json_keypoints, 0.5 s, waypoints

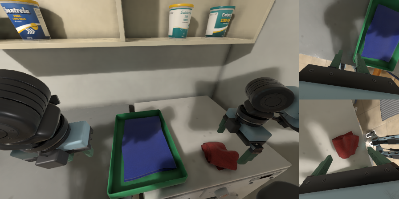R 338 -376 961, 1 0 -100, -95 31 -1, 110. L 419 100 1023, 26 -3 -97, -9 -100 1, 40. Base. Head -18 33. Camera 207 -28 1305, 79 -26 -55, -32 -95 0
{"right": {"points": [336.0, -376.7, 1081.1, 399.2, -396.3, 961.8, 276.1, -355.9, 960.4]}, "left": {"points": [387.7, 104.2, 1138.9, 416.2, 70.4, 1023.4, 421.3, 130.1, 1022.7]}, "base": [0.0, 0.0, 0.000], "head": [-0.321, 0.582]}

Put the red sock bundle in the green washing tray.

{"right": {"points": [348.8, -386.9, 984.4, 411.2, -407.6, 864.9, 288.1, -367.2, 863.9]}, "left": {"points": [387.9, 103.8, 1138.7, 416.4, 70.1, 1023.2, 421.5, 129.7, 1022.6]}}
